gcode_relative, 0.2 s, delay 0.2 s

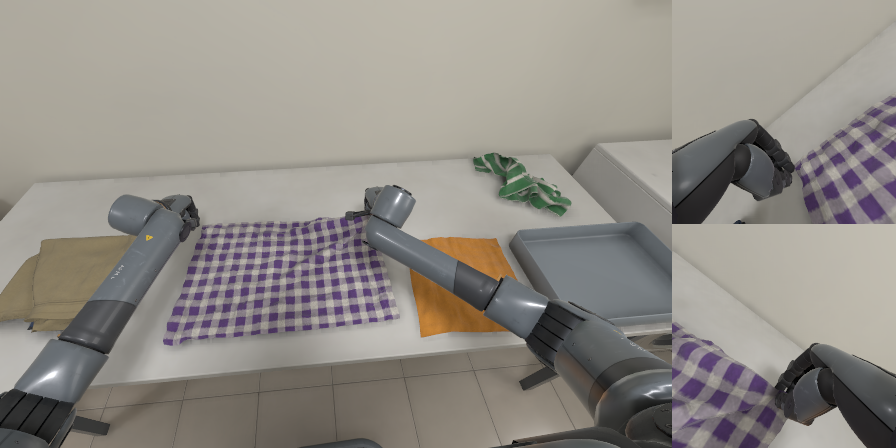R 668 -173 889, 15 -1 -99, 98 -9 15, 0, tips 17 43 121, 24 57 124, 6 56 124, -13 52 121. L 688 312 896, 14 1 -99, -99 3 -14, 0, tips 15 -42 122, 24 -53 125, 6 -53 125, -13 -52 121. Base. Head -7 49. Camera 128 -9 1488, 66 -8 -75, -12 -99 0

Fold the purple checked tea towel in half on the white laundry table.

T1 G91 G1 X-7.9 Y0.2 Z4.7 A-0.1 B-1.0 C0.0 S0.2
T2 G91 G1 X-11.6 Y0.5 Z7.6 A-0.1 B-1.0 C0.0 S0.0
